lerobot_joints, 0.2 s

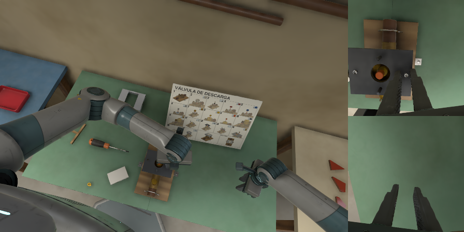R joints 85 72 -121 119 69 -60 -30, 427 -434 148, 0 0 -100, 99 -12 0, 31. L joints 55 0 -91 104 56 -97 121, 386 -126 140, 0 1 -100, 34 -94 -1, 17. Torso joints 925. Base. Camera 165 -131 1037, 45 8 -89, 36 -93 10
{"right_j1.pos": 84.8, "right_j2.pos": 72.0, "right_j3.pos": -121.4, "right_j4.pos": 118.5, "right_j5.pos": 68.7, "right_j6.pos": -59.8, "right_j7.pos": -29.9, "right_grip.pos": 24, "left_j1.pos": 55.3, "left_j2.pos": 0.3, "left_j3.pos": -90.6, "left_j4.pos": 103.9, "left_j5.pos": 55.7, "left_j6.pos": -97.5, "left_j7.pos": 121.2, "left_grip.pos": 14, "t1.pos": 925.5, "forward.pos": 0.0, "left.pos": 0.0, "turn_left.pos": 0.0}

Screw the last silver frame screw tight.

{"right_j1.pos": 84.8, "right_j2.pos": 72.0, "right_j3.pos": -121.4, "right_j4.pos": 118.5, "right_j5.pos": 68.7, "right_j6.pos": -59.8, "right_j7.pos": -29.9, "right_grip.pos": 24, "left_j1.pos": 57.1, "left_j2.pos": 0.3, "left_j3.pos": -92.6, "left_j4.pos": 103.9, "left_j5.pos": 57.0, "left_j6.pos": -95.5, "left_j7.pos": 111.0, "left_grip.pos": 0, "t1.pos": 925.5, "forward.pos": 0.1, "left.pos": 0.1, "turn_left.pos": 0.0}
